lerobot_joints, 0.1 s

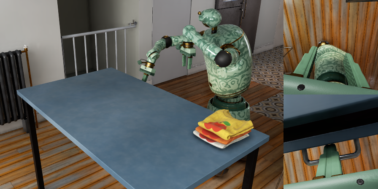R joints 107 7 -94 72 -129 76 -164, 682 45 751, 36 22 -91, 53 -85 1, 0. L joints 130 63 -79 125 -118 137 32, 440 266 943, 1 0 -100, 28 -96 0, 50. Torso joints 119. Base. Camera 991 2073 1553, -13 -91 -40, -99 14 0
{"right_j1.pos": 107.1, "right_j2.pos": 6.5, "right_j3.pos": -94.2, "right_j4.pos": 71.6, "right_j5.pos": -128.9, "right_j6.pos": 75.7, "right_j7.pos": -163.6, "right_grip.pos": 0, "left_j1.pos": 130.1, "left_j2.pos": 62.6, "left_j3.pos": -78.7, "left_j4.pos": 124.6, "left_j5.pos": -118.0, "left_j6.pos": 136.7, "left_j7.pos": 31.5, "left_grip.pos": 45, "t1.pos": 119.0, "forward.pos": 0.0, "left.pos": 0.0, "turn_left.pos": 0.0}

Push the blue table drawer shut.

{"right_j1.pos": 106.7, "right_j2.pos": 3.9, "right_j3.pos": -93.7, "right_j4.pos": 66.4, "right_j5.pos": -128.5, "right_j6.pos": 73.8, "right_j7.pos": -165.3, "right_grip.pos": 0, "left_j1.pos": 130.0, "left_j2.pos": 62.6, "left_j3.pos": -78.7, "left_j4.pos": 124.6, "left_j5.pos": -118.0, "left_j6.pos": 136.6, "left_j7.pos": 31.5, "left_grip.pos": 45, "t1.pos": 119.1, "forward.pos": -0.2, "left.pos": -0.1, "turn_left.pos": 0.0}
